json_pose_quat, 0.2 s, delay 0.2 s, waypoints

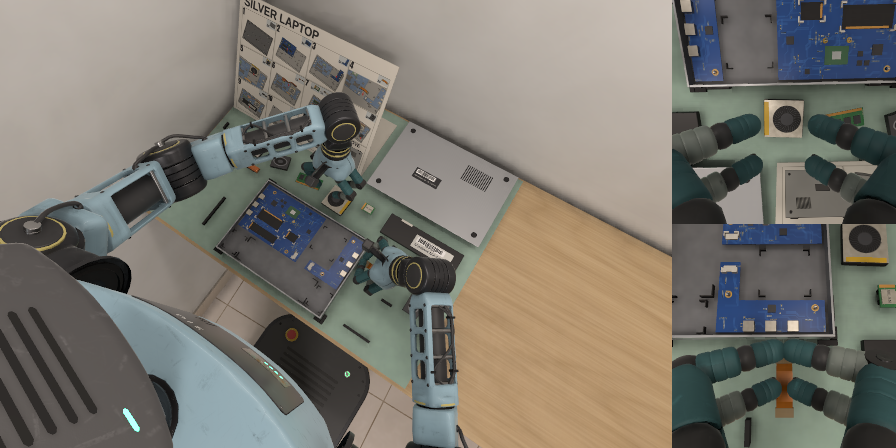R 379 -33 58, 0 56 -83, 100 0 0, 0, tips 19 -6 108, 19 6 107, -19 10 110, -19 -10 110. L 474 123 108, -21 1 -98, 3 100 0, 31, tips 19 24 109, 19 -24 109, -19 -24 109, -19 24 109. Base. Camera 191 -127 916, 25 22 -94, 55 -83 -5
{"right": {"position": [0.379, -0.033, 0.058], "rotation": [0.208, -0.676, -0.675, -0.208], "gripper": 0.000, "thumb": [0.019, -0.006, 0.108], "index": [0.019, 0.006, 0.107], "middle": [-0.019, 0.010, 0.110], "ring": [-0.019, -0.010, 0.110]}, "left": {"position": [0.474, 0.123, 0.108], "rotation": [0.105, -0.017, -0.994, -0.001], "gripper": 0.031, "thumb": [0.019, 0.024, 0.109], "index": [0.019, -0.024, 0.109], "middle": [-0.019, -0.024, 0.109], "ring": [-0.019, 0.024, 0.109]}, "base": [0.000, 0.000, 0.000]}

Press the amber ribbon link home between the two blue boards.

{"right": {"position": [0.338, 0.063, 0.059], "rotation": [0.210, -0.679, -0.671, -0.211], "thumb": [0.019, -0.006, 0.106], "index": [0.019, 0.004, 0.105], "middle": [-0.019, 0.005, 0.105], "ring": [-0.019, -0.004, 0.106]}, "left": {"rotation": [0.104, -0.013, -0.994, -0.002], "index": [0.019, -0.023, 0.109], "middle": [-0.019, -0.025, 0.109], "ring": [-0.019, 0.025, 0.109]}}
